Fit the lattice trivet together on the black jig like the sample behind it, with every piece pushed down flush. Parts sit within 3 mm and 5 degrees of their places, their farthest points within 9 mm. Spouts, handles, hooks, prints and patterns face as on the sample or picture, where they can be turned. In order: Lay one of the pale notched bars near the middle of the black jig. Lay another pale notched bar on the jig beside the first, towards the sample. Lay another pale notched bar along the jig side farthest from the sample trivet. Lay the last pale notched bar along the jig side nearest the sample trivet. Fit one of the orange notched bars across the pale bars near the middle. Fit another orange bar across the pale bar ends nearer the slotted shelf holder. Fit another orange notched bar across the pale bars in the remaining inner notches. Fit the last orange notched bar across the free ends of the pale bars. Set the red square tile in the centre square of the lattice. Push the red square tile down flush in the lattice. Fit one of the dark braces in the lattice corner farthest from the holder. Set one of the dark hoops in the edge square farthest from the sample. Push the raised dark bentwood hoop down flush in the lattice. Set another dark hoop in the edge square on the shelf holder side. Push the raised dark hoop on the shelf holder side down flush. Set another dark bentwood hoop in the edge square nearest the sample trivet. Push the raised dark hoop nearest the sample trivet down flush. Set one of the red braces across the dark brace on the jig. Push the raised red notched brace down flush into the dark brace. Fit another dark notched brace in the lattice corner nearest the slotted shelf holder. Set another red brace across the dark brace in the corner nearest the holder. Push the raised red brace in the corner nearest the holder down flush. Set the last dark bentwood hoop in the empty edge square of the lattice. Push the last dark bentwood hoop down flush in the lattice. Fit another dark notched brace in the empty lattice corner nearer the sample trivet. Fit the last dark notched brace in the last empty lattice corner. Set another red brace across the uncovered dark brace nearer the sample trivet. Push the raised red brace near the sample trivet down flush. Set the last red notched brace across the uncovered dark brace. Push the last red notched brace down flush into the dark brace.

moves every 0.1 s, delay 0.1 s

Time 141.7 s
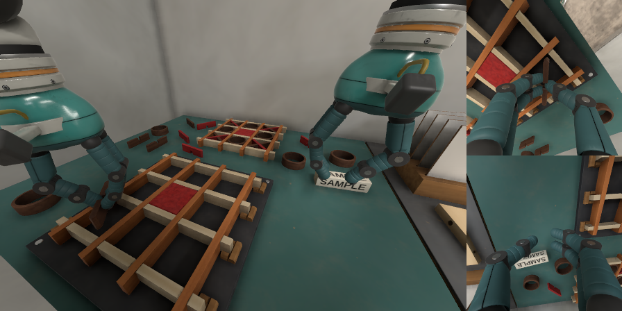C530 R536535302491600504409490539020t500481645i512518647m488518647e606465263 L450543296506600505407507464000t500510644i512493646m488493646e382452277 E510530

hold
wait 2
L499501501
L499502501500499499500
L500503500
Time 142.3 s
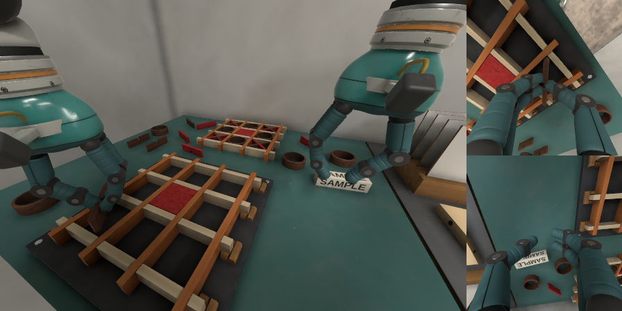C530 R536535302491600504409490539020t500481645i512518647m488518647e606465263 L450543297506600504407507464000t500510644i512493646m488493646e382452277 E510530

L500502500
L500501500
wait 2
L500501500
L500502499
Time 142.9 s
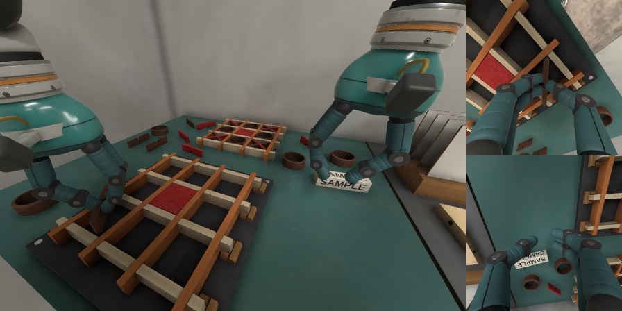C530 R536535302491600504409490539020t500481645i512518647m488518647e606465263 L450544297507600505407508463000t500510644i512493646m488493646e382452277 E510530

L501503499500501500500
L501504500
L500505500
L499505500
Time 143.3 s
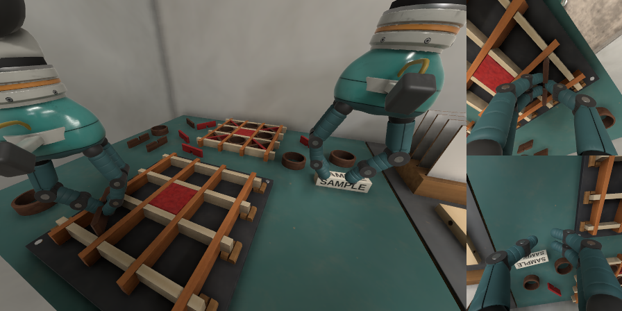C530 R536535302491600504409490539020t500481645i512518647m488518647e606465263 L450546297507600504407508464000t500510644i512493646m488493646e382453277 E510530

L500505500
L500506500
L500506500
L500507500
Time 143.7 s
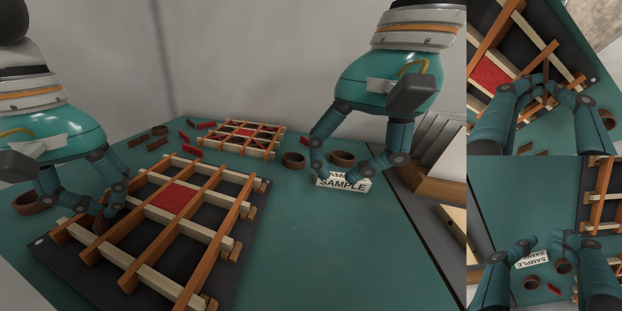C530 R536535302491600504409490539020t500481645i512518647m488518647e606465263 L450547296507600505407508464000t500510644i512493646m488493646e382454278 E510530

L500507501
L501507501
L500507500
L500507500
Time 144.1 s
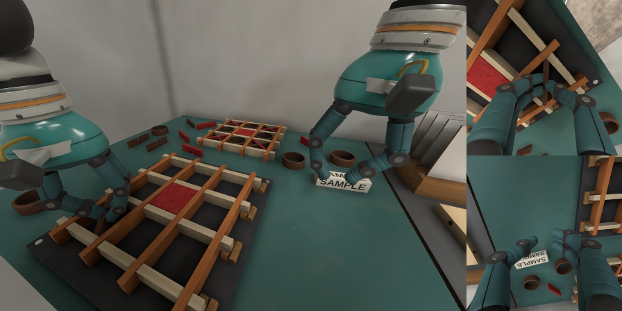C530 R536535302491600504409490539020t500481645i512518647m488518647e606465263 L450549296507600505407508464000t500510644i512493646m488493646e383455278 E510530

L500506500
hold
hold
L500502500t500476487i500520490m500518491
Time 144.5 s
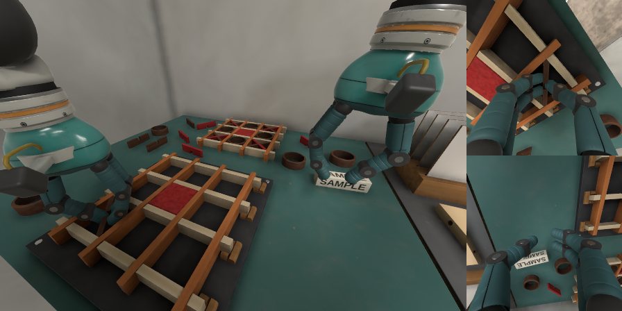C530 R536535302491600504409490539020t500481645i512518647m488518647e606465263 L450551296507600505407508464000t500510644i512493646m488493646e383456278 E510530

L500500500t500492496i500507497m500507497
Lt500501500i500499500m500499500
L500500500t500502500i500498500m500498500
L500495500t500503500i500497500m500497500
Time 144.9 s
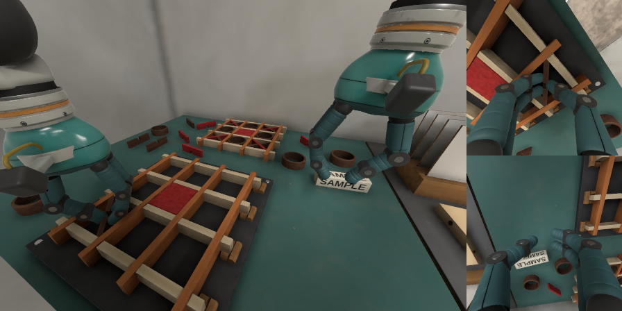C530 R536535302491600504409490539020t500481645i512518647m488518647e606465263 L450550296507600505407508464004t500512645i512491647m488491646e383456278 E510530

L499488501t500504500i500496500m500496500
L494482502500502500500t500513500i500486500m500486500
L487480504499504501500t500520500i500479500m500479500
L476485507499507501500t500526500i500474500m500473500
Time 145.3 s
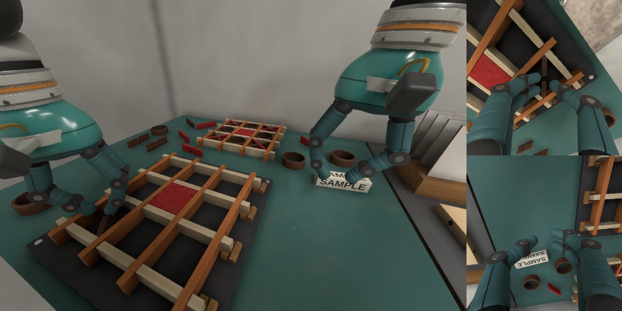C530 R536534302491600504409490539020t500481645i512518647m488518647e606465263 L447544297506600504406507467027t500524645i512480647m488480646e380452275 E510530

L467491510500510501500t500517500
L463496511500511501500i500488500m500488500
L462498512500512501500t500503500
L462500512500512502500
